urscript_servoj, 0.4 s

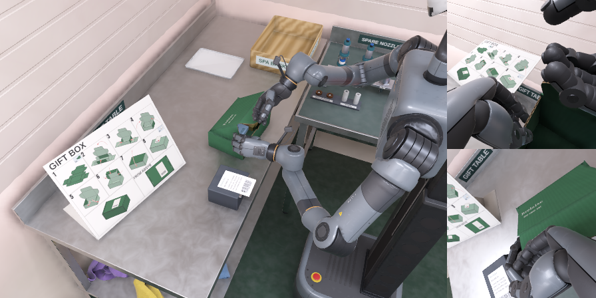R joints 25 36 -36 130 43 -74 134, 506 31 230, 5 94 -34, 60 -30 -74, 15, tips 17 30 123, 25 63 125, 6 60 123, -14 62 121. L joints 18 36 -62 98 -58 -57 166, 577 38 113, 74 -56 -38, -67 -68 -30, 4, tips 17 -35 124, 25 -59 126, 6 -52 124, -13 -50 120. Torso joints 702. Base. Camera 262 949 1099, 26 -62 -74, -93 -38 0
servoj([0.4315, 0.6252, -0.6308, 2.2703, 0.7508, -1.2941, 2.3343]) # right
rq_move(216) # right
set_thumb([0.017, 0.030, 0.123]) # right
set_index([0.025, 0.063, 0.125]) # right
set_middle([0.006, 0.060, 0.123]) # right
set_ring([-0.014, 0.062, 0.121]) # right
servoj([0.3208, 0.6356, -1.0841, 1.7059, -1.0118, -0.9865, 2.8937]) # left
rq_move(245) # left
set_thumb([0.017, -0.035, 0.124]) # left
set_index([0.025, -0.059, 0.126]) # left
set_middle([0.006, -0.052, 0.124]) # left
set_ring([-0.013, -0.050, 0.120]) # left
set_torso([0.702])
set_base([0.000, 0.000, 0.0000])

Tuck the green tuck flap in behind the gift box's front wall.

servoj([0.2377, 0.6178, -0.7517, 2.2631, 0.3068, -1.0398, 2.3446]) # right
rq_move(210) # right
set_index([0.025, 0.064, 0.125]) # right
set_middle([0.006, 0.065, 0.125]) # right
set_ring([-0.014, 0.064, 0.121]) # right
servoj([0.3223, 0.6409, -1.0836, 1.7091, -1.0102, -0.9803, 2.8917]) # left
rq_move(255) # left
set_thumb([0.015, -0.047, 0.120]) # left
set_index([0.023, -0.049, 0.122]) # left
set_middle([0.006, -0.051, 0.123]) # left
set_base([0.000, 0.000, -0.0002])
